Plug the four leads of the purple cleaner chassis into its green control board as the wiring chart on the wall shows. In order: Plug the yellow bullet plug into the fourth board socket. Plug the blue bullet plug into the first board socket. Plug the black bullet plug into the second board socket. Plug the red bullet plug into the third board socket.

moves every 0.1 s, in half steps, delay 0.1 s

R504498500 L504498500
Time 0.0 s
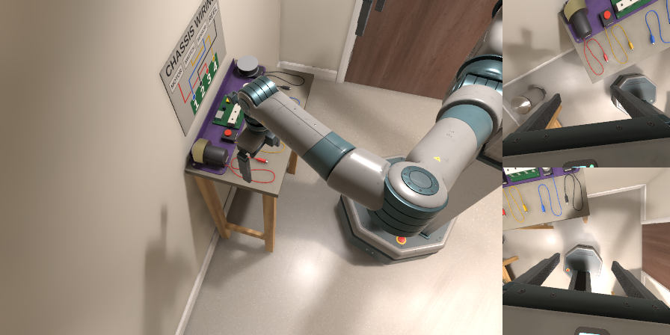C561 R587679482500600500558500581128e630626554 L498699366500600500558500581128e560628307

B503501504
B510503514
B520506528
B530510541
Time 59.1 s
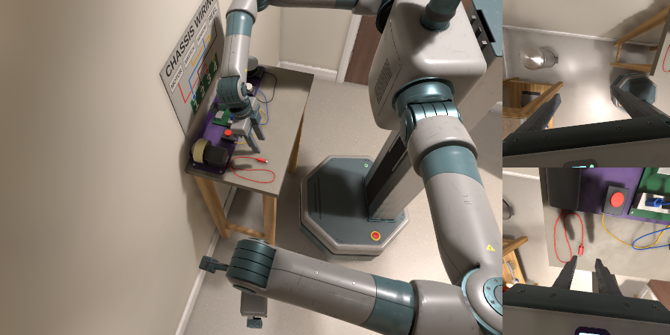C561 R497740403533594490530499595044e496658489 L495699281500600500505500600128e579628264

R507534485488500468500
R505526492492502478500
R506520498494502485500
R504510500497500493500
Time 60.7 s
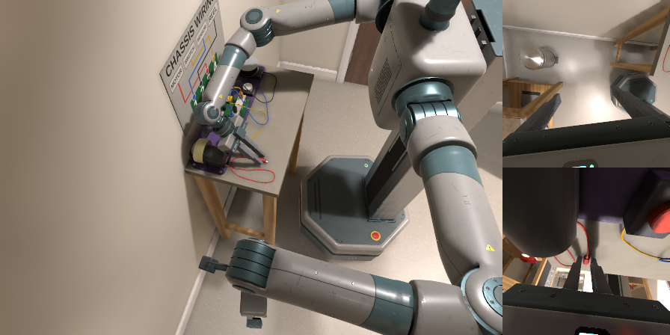C561 R498755400562576479533500594021e498681485 L495699281500600500505500600128e579628264

hold
R501500502500500500479
hold
hold
hold
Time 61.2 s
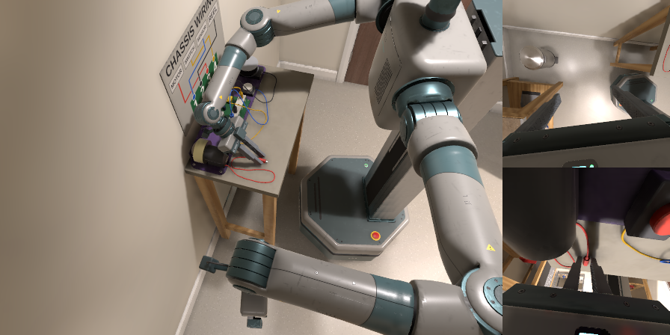C561 R498755400562575479533500595021e498681485 L495699281500600500505500600128e579628264

hold
R503500501
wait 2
R502484506501500508500
R500466513504500516500
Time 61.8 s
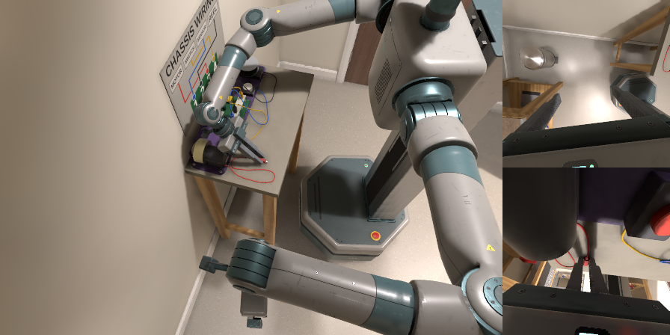C561 R498755400562576479533500595014e498680485 L495699281500600500505500600128e579628264

R497446527508500527500
R492438541512500536500
R488438558514498542500
R484444572514498542500
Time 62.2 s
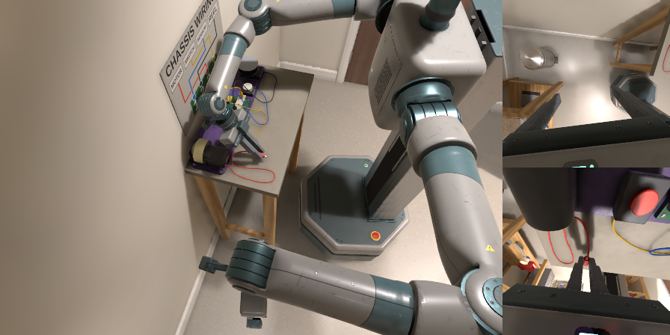C561 R496747404548586483533501595014e496665494 L495699281500600500505500600128e579628264

R480448582514500542500
R478454589514500542500e513404563
R474458595516500543500e517406558
R475464597516498543500e521414556
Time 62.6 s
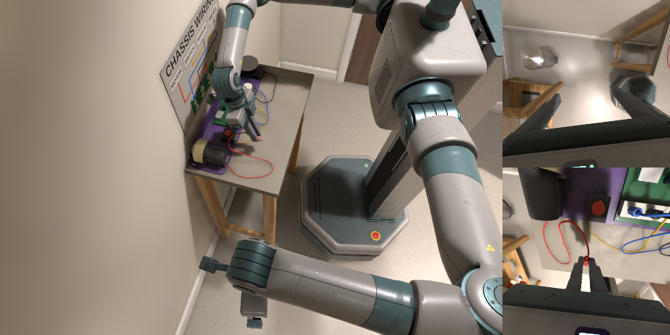C561 R493739418524597491532501595014e498648505 L495699281500600500505500600128e579628264

R472468596516500543500e523422551
R470474595514500544500e525434550
R470478590514500544500e525440544
R470482586514500542500e523450534
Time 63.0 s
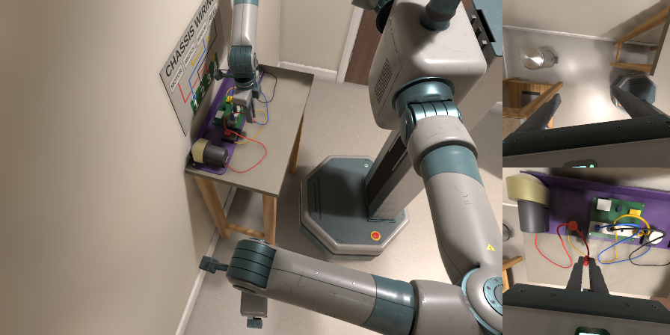C561 R487734435498600499532501595014e503636515 L495699281500600500505500600128e579628264

R470486580516500543500
R470492573516500543500
R473496564516500543500
R476500554514500544500
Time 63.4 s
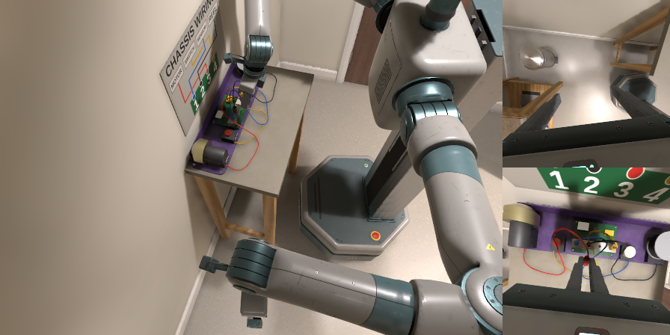C561 R482732448472596508531501595014e506630519 L495699281500600500505500600128e579628264

R477504547514500544500
R481508539514498544500
R483514530516498543500
R489516521514500544500
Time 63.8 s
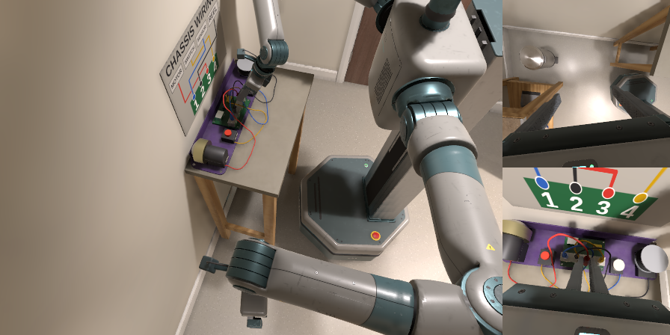C561 R478733456449585516531501595014e504632516 L495699281500600500505500600128e579628264

R494518513513500540500
R497518508512500536500
R500516504508500527500e480538446
R501514502507500519500e485532454
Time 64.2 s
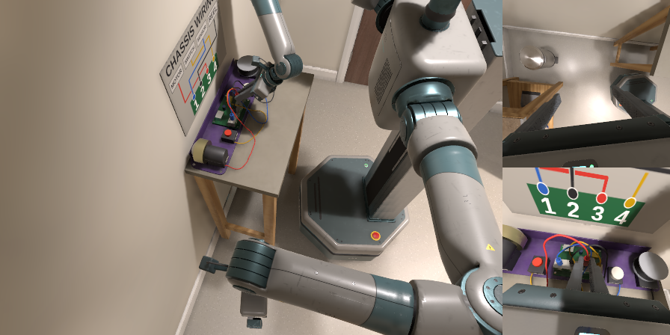C561 R476737458431569522530500595014e500640506 L495699281500600500505500600128e579628264

R503510501504500511500e491522469
R503510503
hold
hold
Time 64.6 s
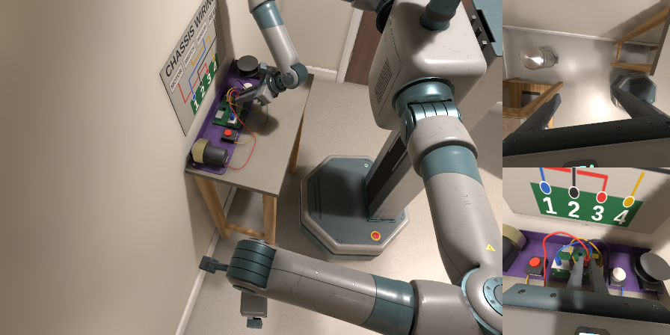C561 R476739458427564523530500595014e499643503 L495699281500600500505500600128e579628264

hold
R503500501
R502504499
R502508499
R503512501
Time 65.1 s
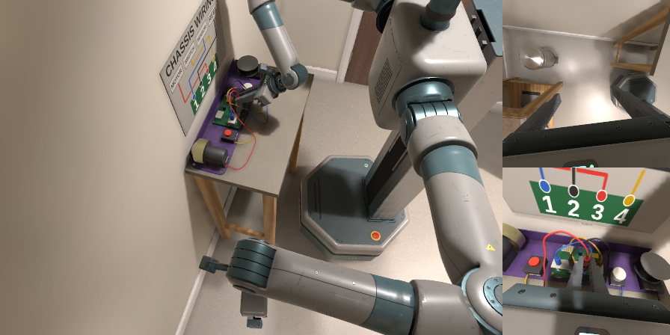C561 R476739458427564523530500595014e499643502 L495699281500600500505500600128e579628264

R503512501
R503512501
R501512502
R501512502
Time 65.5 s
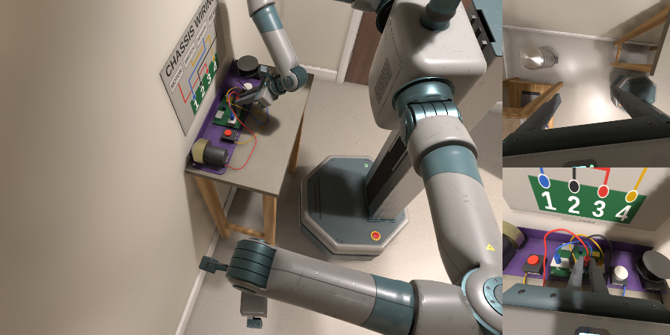C561 R476742458427564523530500595014e498645502 L495699281500600500505500600128e579628264

R501516502
R501518502
R501520502
R501524502
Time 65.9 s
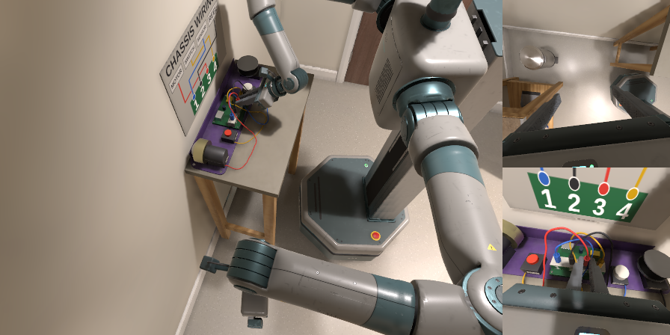C561 R476743458426563524530500595014e498647501 L495699281500600500505500600128e578627264

R501526502
R501500502500500500500
R501500502499500496500
hold
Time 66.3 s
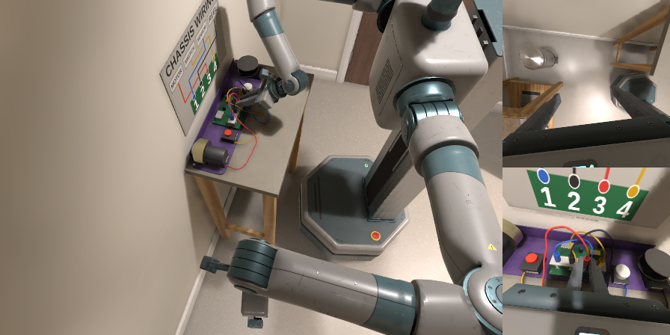C561 R476744458426562524531500595014e498648501 L495699281500600500505500600128e578628264

hold
hold
hold
R501498502
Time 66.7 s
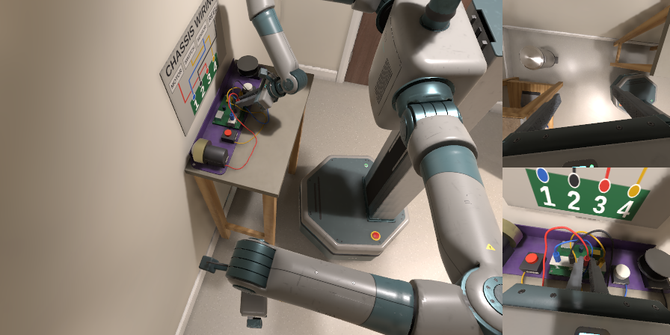C561 R476744458427564524531500595014e498647501 L495699281500600500505500600128e579628264

R501496502497500499500
R501494502
hold
hold
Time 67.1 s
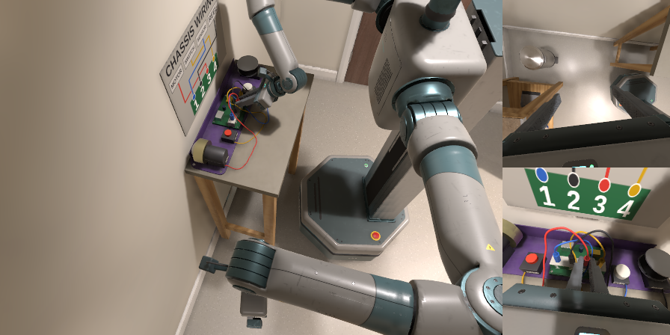C561 R476744458428565523531500595014e498647503 L495699281500600500505500600128e579628264

R503498501500500500500
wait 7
R503498501500500500510
hold
hold
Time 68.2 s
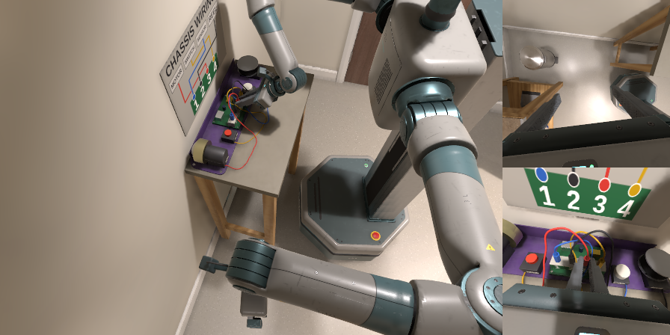C561 R476744458428565523531500595024e498647503 L495699281500600500505500600128e579628264

hold
hold
R511490500499500498500
R526474495498500494500
R545456489494500485500
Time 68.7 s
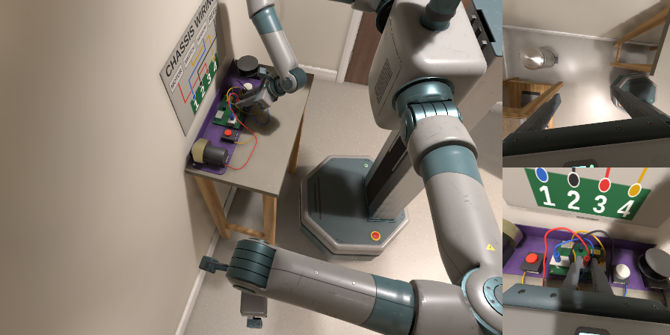C561 R477743457428566523531500595024e498645503 L495699281500600500505500600128e579628264

R560442488492500473500
R564436489489500466500
R563432491488500464500
R561434496488500462500
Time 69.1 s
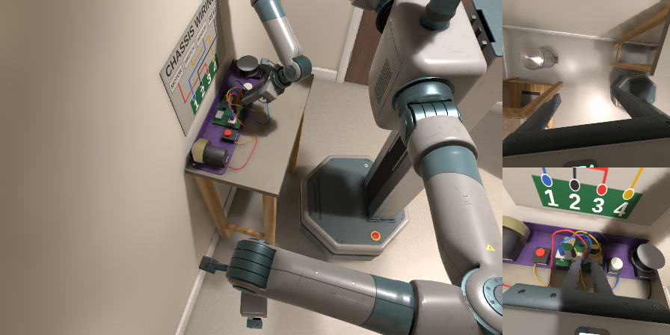C561 R486734455439577520531500595024e502634509 L495699281500600500505500600128e579628264

R556432500488500462500
R548436503488500462500
R539442507489500466500e543446563
R530454506492500473500
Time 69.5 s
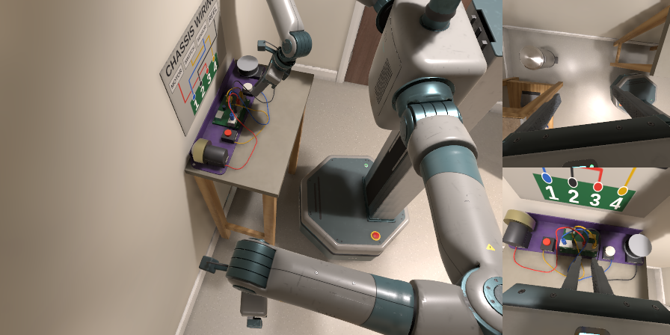C561 R495722455457589514530500595024e509622521 L495699281500600500505500600128e579628264

R521464505493500481500
R514478503495500487500
hold
hold
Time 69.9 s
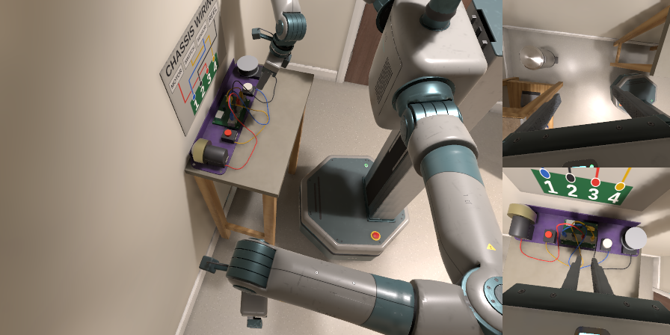C561 R498717456468594510530500595024e513619526 L495699281500600500505500600128e579628264

hold
hold
hold
hold
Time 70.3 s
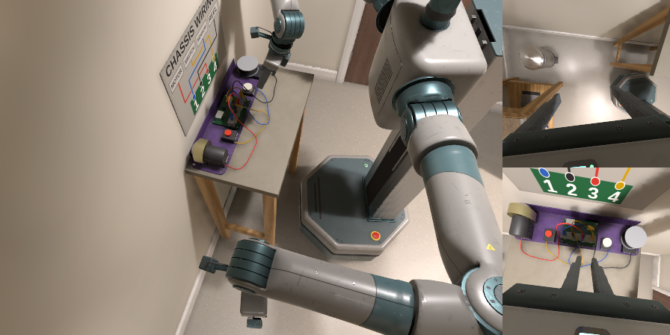C561 R498717456468594510530500595024e513619526 L495699281500600500505500600128e579628264

hold
hold
hold
hold
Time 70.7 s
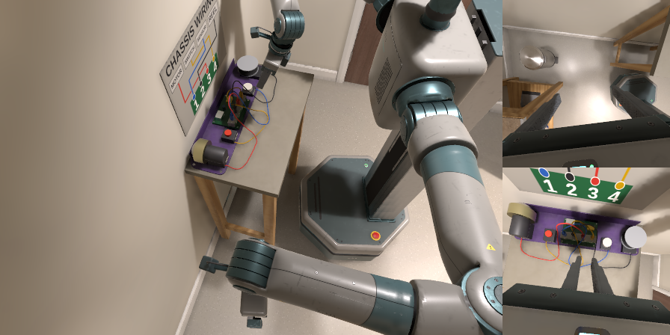C561 R498717456468594510530500595024e513619526 L495699281500600500505500600128e579628264

hold
hold
hold
hold
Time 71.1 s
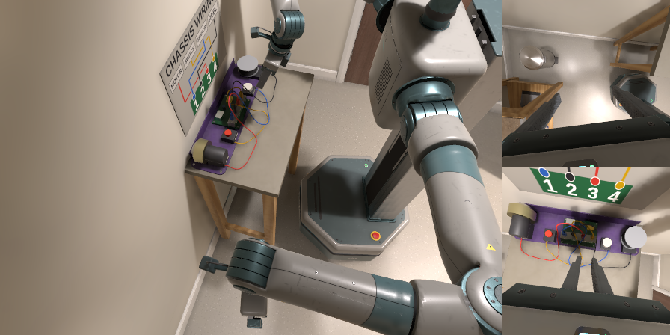C561 R498717456468594510530500595024e513619526 L495699281500600500505500600128e579628264

done
